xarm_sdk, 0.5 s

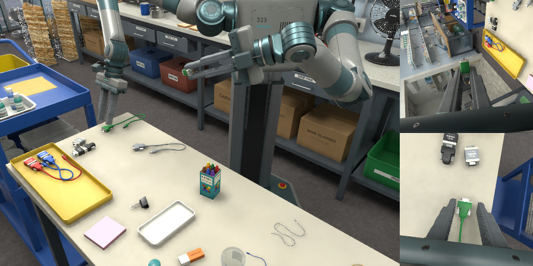R 259 -652 50, 28 -25 -93, -67 -74 0, 41. L 578 -317 370, -25 -91 -34, 18 30 -94, 15. Camera 1348 -316 680, -84 2 -54, 3 100 0
right.set_servo_cartesian([259.1, -651.6, 49.8, -179.9, -21.9, -42.3])
right.set_gripper_position(272)
left.set_servo_cartesian([578.2, -316.8, 369.5, -110.1, 5.0, 162.8])
left.set_gripper_position(99)

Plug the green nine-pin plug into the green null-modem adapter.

right.set_servo_cartesian([265.1, -652.6, 18.9, -179.9, -21.8, -43.4])
left.set_servo_cartesian([578.6, -317.2, 369.3, -110.1, 5.0, 162.8])
left.set_gripper_position(0)
